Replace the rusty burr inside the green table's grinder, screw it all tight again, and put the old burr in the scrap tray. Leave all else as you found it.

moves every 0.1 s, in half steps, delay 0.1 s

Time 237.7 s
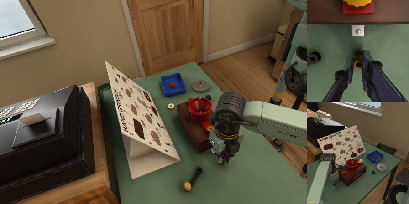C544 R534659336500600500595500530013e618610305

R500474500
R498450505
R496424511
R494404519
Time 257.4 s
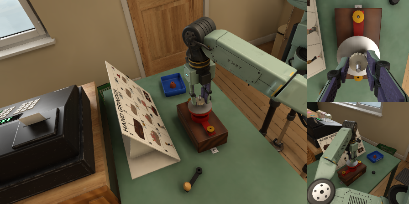C544 R521624376500600500595500530031e585592319

hold
R500500500500500500514
R500500500500500500511
hold
hold
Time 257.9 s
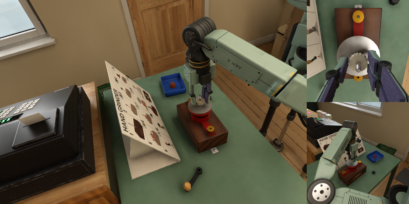C544 R521624376500600500595500530039e585592319

R500498500
R500482500500502500500
R499464498500504500500
R497448484500512500500
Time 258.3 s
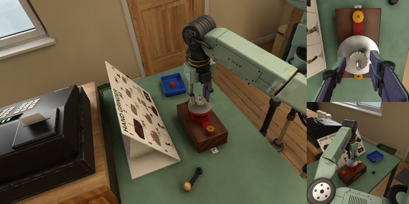C544 R521622376500600500596500529042e585592320

R493444463500520500500
R490470438500530500500
R486500418500538500500e527510482
R484534408500544500500e534518474
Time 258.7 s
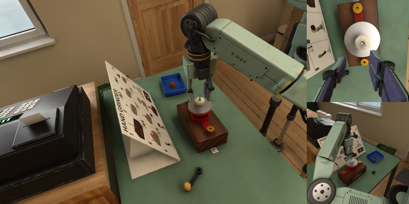C544 R520613367500600500599500512042e585591320

R484552408500548500500e539518474
R485570414500552500500e531530473
R485578416498556501500e532528475
R485582425498554501500e526538476
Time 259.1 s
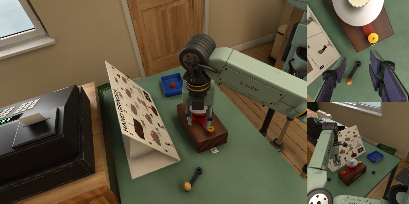C544 R516625348501600501597500477042e592595315

R486584431498550501500e523534480
R489588436498544501500e522530482
R490582443498536501500e519532484
R493568459501526502500
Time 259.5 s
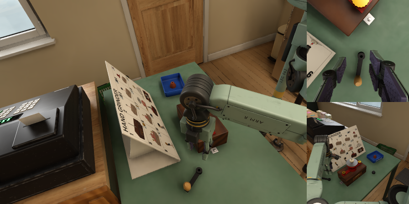C544 R514643334501600500584499445042e597602310

R495548476501516502500
R499524489
hold
R500500500
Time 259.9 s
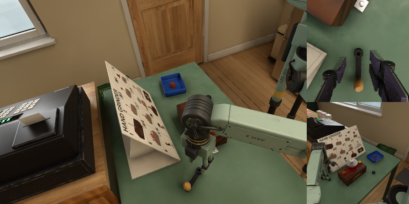C544 R513651329500600501578500437042e599608308

hold
R498502501
R500516500
R500532500
R502546499
